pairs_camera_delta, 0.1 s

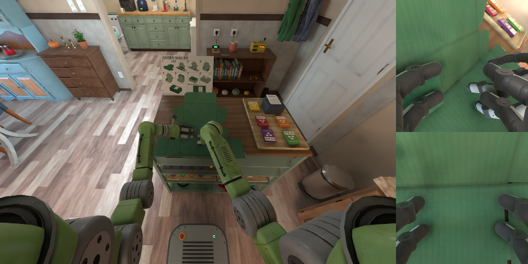R 59 55 802, 1 22 98, 100 2 -2, 79, tips 18 -48 147, 18 47 146, -18 48 146, -18 -48 147. L -36 -1 795, 86 5 51, 49 22 -84, 44, tips 18 30 147, 18 -30 147, -18 -29 147, -18 30 147. Base. Head 0 50. Camera 1577, 0 -64 -77

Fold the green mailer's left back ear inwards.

R: position x=+0 y=+7 z=+8 rotation rx=-0.2 ry=+0.1 rz=-0.1 grip=+1 thumb thumb_x=+0 thumb_y=+0 thumb_z=+0 index index_x=+0 index_y=+0 index_z=+0 middle middle_x=+0 middle_y=-2 middle_z=+1 ring ring_x=+0 ring_y=-2 ring_z=+1 | L: position x=-25 y=+0 z=-19 rotation rx=-0.1 ry=-3.6 rz=-0.9 grip=+1 middle middle_x=+0 middle_y=-1 middle_z=+0 ring ring_x=+0 ring_y=+0 ring_z=+0 | base forward=+0 left=+0 turn_left=+0.0 | head pan=+0.1 tilt=+0.0
